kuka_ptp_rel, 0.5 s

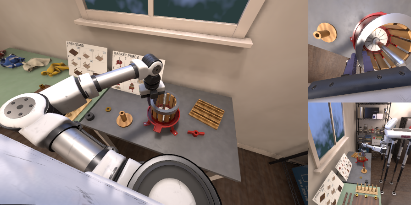R joints -87 100 85 124 80 88 107, 603 164 227, 1 1 -100, 58 -82 0, 18. Torso joints 686. Base. Camera 243 25 692, 60 21 -77, 33 -94 0

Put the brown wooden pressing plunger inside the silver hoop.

PTP_REL {A1 0.01, A2 0.47, A3 -0.82, A4 -0.49, A5 -1.06, A6 0.67, A7 0.34}
GRIP(32.7)
